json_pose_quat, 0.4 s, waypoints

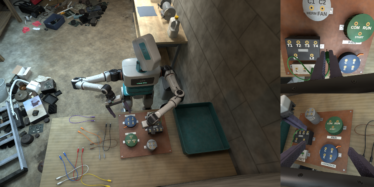R 395 -204 266, 44 37 -82, 1 -91 -41, 128. L 502 -7 165, -9 -7 -99, 16 -98 5, 11. Base. Camera 892 -193 1411, -50 12 -86, 15 99 6
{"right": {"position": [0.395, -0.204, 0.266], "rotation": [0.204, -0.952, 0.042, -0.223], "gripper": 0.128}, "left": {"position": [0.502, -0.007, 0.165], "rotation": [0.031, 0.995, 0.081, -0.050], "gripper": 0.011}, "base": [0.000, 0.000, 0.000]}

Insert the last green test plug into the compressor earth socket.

{"left": {"position": [0.410, -0.086, 0.142], "rotation": [0.030, 0.972, 0.105, -0.210], "gripper": 0.000}}
